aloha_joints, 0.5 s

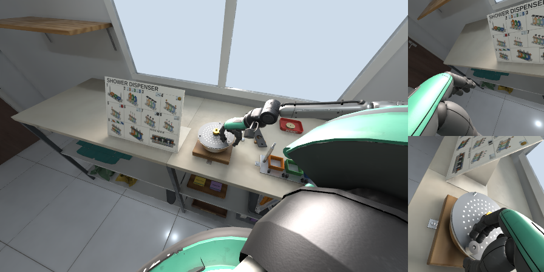R joints 69 104 -92 129 72 -31 10, 353 -349 109, 0 0 -100, 93 37 -1, 32, tips 15 23 125, 24 71 126, 6 70 125, -10 40 66, -22 39 59. L joints 90 66 -53 132 79 -100 60, 380 196 391, 0 0 -100, -100 0 0, 96, tips 15 12 123, 21 -106 124, 4 -106 125, -13 -107 122, -28 -104 102. Torso joints 355. Base. Head -32 45. Camera 82 -43 553, 58 -37 -73, -53 -85 2
[1.566, 1.150, -0.920, 2.308, 1.384, -1.754, 1.053, 1.00, 0.015, 0.012, 0.123, 0.021, -0.106, 0.124, 0.004, -0.106, 0.125, -0.013, -0.107, 0.122, -0.028, -0.104, 0.102, 1.206, 1.815, -1.608, 2.247, 1.262, -0.549, 0.167, 0.34, 0.015, 0.023, 0.125, 0.024, 0.071, 0.126, 0.006, 0.070, 0.125, -0.010, 0.040, 0.066, -0.022, 0.039, 0.059, 0.355, 0.000, 0.000, 0.000, -0.557, 0.785]

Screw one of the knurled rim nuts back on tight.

[1.566, 1.150, -0.920, 2.308, 1.384, -1.754, 1.053, 1.00, 0.015, 0.012, 0.123, 0.021, -0.106, 0.124, 0.004, -0.106, 0.125, -0.013, -0.107, 0.122, -0.028, -0.104, 0.102, 1.242, 1.654, -1.566, 1.931, 2.108, -0.891, -1.208, 0.34, 0.015, 0.023, 0.125, 0.024, 0.070, 0.126, 0.006, 0.070, 0.125, -0.010, 0.040, 0.066, -0.021, 0.039, 0.060, 0.355, 0.000, 0.000, 0.000, -0.557, 0.784]
